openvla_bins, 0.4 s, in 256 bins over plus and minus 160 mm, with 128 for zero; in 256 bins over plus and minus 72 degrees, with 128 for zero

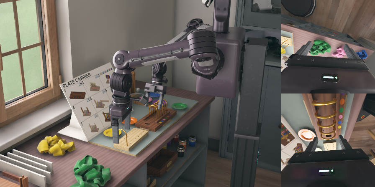R 67 68 2179, -16 98 9, 86 18 -47, 71. L -71 150 1506, 0 93 37, -31 35 -88, 110. Base. Camera 973, 0 -93 -36

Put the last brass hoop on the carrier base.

104 124 79 127 127 129 165 128 128 128 128 128 128 255 128 128 128
